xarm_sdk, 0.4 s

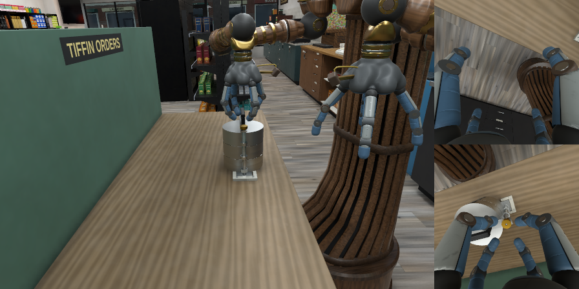R 561 163 247, 0 0 -100, 98 22 0, 58, tips 0 -39 179, 38 0 179, 0 38 179, -38 0 179. L 377 539 278, 0 0 -100, 79 -61 0, 195, tips 0 110 179, 110 0 179, 0 -110 179, -110 0 179. Base. Camera 863 1109 537, -19 -91 -38, -97 23 -5
right.set_servo_cartesian([561.4, 163.3, 247.4, 179.8, -0.2, 102.5])
right.set_gripper_position(252)
right.move_thumb(0.0, -39.4, 178.9)
right.move_index(38.3, 0.0, 178.7)
right.move_middle(-0.2, 38.3, 178.5)
right.move_ring(-38.1, 0.0, 178.7)
left.set_servo_cartesian([377.3, 538.7, 277.6, -180.0, 0.2, 52.6])
left.set_gripper_position(850)
left.move_thumb(0.0, 109.7, 178.8)
left.move_index(109.8, 0.0, 178.8)
left.move_middle(0.0, -109.8, 178.8)
left.move_ring(-109.8, 0.0, 178.8)
base.move(0.0, 0.0, 0.0)

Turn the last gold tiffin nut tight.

right.set_servo_cartesian([561.2, 163.2, 313.2, 179.9, -0.1, 102.5])
right.set_gripper_position(277)
right.move_thumb(0.0, -42.0, 178.6)
right.move_index(41.5, -0.2, 178.5)
right.move_middle(-0.2, 41.8, 178.5)
right.move_ring(-41.7, 0.0, 178.7)
left.set_servo_cartesian([377.1, 538.8, 277.7, -179.9, 0.1, 52.6])
base.move(0.1, 0.0, 0.0)
